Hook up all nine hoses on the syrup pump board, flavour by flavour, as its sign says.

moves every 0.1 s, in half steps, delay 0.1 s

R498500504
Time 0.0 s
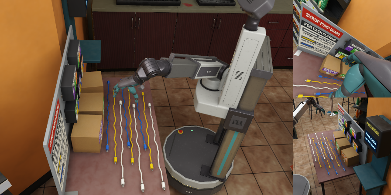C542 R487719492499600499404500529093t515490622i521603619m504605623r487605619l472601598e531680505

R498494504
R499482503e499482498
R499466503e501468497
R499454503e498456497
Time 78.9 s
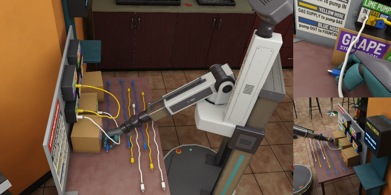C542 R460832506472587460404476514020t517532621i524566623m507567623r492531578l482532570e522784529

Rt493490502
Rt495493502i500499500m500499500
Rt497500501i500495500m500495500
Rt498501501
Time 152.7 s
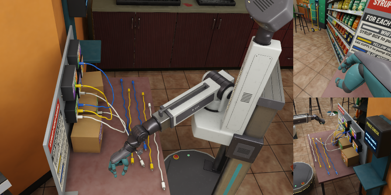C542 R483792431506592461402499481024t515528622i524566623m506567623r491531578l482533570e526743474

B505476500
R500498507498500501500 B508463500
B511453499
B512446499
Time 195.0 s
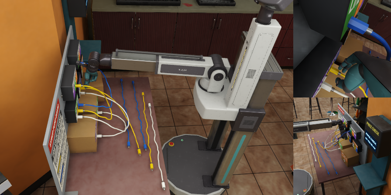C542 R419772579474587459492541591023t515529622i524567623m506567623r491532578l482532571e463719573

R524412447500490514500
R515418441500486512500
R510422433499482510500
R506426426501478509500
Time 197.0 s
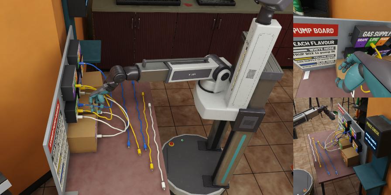C542 R452748491499588452410520538023t515529622i524567623m506567623r491532578l482532571e503706518

R563574468505474504500
R564576474504474502500
R564580479506474501500
R564580481507476503500
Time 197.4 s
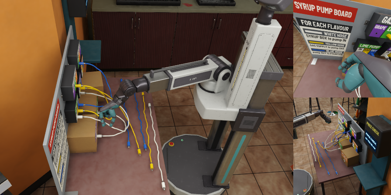C542 R467765484506590456403516520023t515529622i524567623m506567623r491532578l481532571e515720516

R565580483505476504500
R561578488505478504500
R557574490505480504500
R543556494504484502500
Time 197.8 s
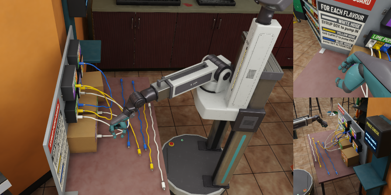C542 R480781481510592461401513505023t515529622i524567623m506567623r491532578l482532571e524731515

R527534498501490502500
R510516501500496500500
R501504502
hold
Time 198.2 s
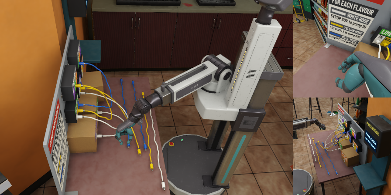C542 R487790479511593464401511497023t515529622i524567623m506567623r491532578l482532571e530738516

hold
hold
hold
R498498504
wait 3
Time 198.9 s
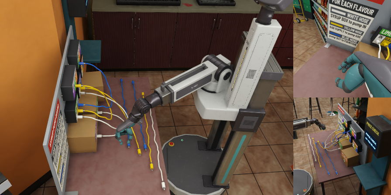C542 R487790480511593464401511497023t515529622i524567623m506567623r491532578l482532571e530738516

B500496500
B502484500
B504469500
B505457500
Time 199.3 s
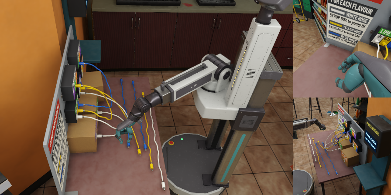C542 R486790486511593464401511497023t515529622i524567623m506567623r491532578l482532571e529738523

B505451500
B504453500
B504462500
B503477500
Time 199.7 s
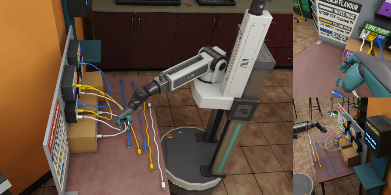C542 R485789507511592463401511497023t515529622i524567623m506567623r491532578l482532571e528738542

hold
hold
hold
hold
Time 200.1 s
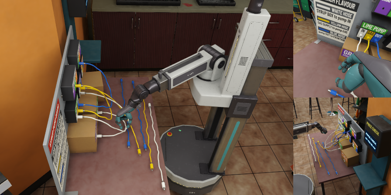C542 R485790508511593464401511497023t515529622i524567623m506567623r491532578l482532571e527738544

hold
R507510503500496500500
R518524498501492502500
R534544498502488503500
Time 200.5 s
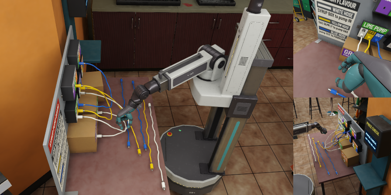C542 R487792508512593465401511494023t515529622i524567623m506567623r491532578l482532571e529740544

R547562499503484505500
R554574499503482505500
R556578498503482505500
R553578498505482504500
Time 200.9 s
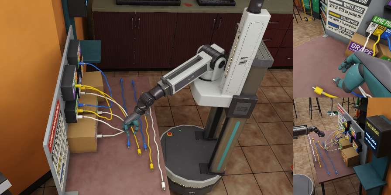C542 R498808507512594468402506482023t515529622i524567623m506567623r491532578l482532571e538753546

R546572498506484501500
R529556498505490497500
R515536498504496495500
R505516497
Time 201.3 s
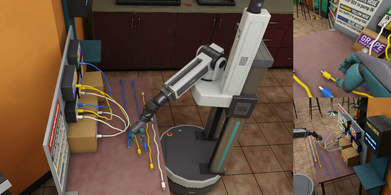C542 R505820507514595473404507475023t515529622i524567623m506567623r491532578l482532571e542761545

R500504500
hold
hold
R503504489499506498500
R507510477500510500500
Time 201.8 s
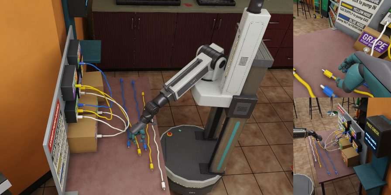C542 R506821506515595473404508475023t515529622i524567623m506567623r491532578l481532571e542762544

R510520475502512499500
R508528479502510499500
R503530486500506500500
R501530497
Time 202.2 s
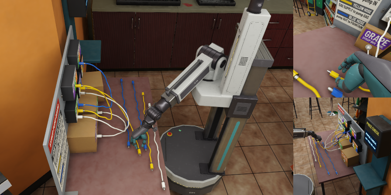C542 R508826500513595473402509483023t515529622i524567623m506567623r491532578l482532571e545766538

R499528503
R497522502
R498512501
R499504503
